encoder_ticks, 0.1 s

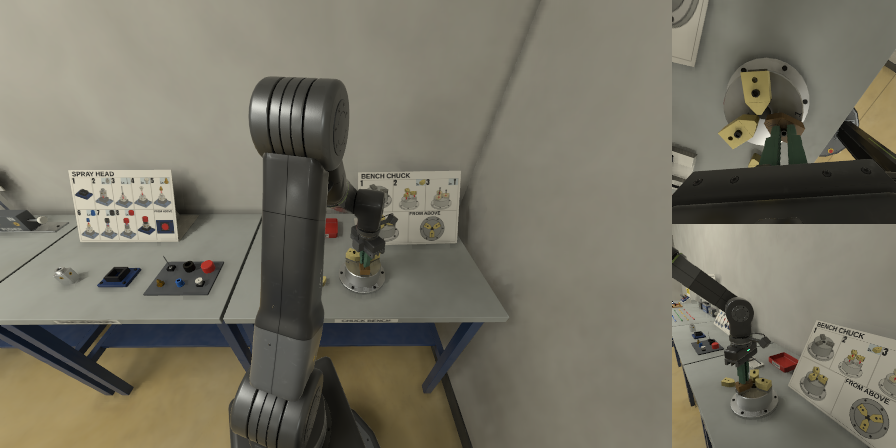R joints 40 32 97 0 51 -138, 350 -334 972, 0 0 -100, -99 -15 1, 8. Torso joints 489. Base. Camera -90 -37 1543, 72 -32 -62, -40 -92 0
2506,2412,3148,2043,2631,473,8,489,0,0,2048

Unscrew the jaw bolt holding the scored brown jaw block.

2506,2412,3148,2043,2632,347,23,489,0,0,2048
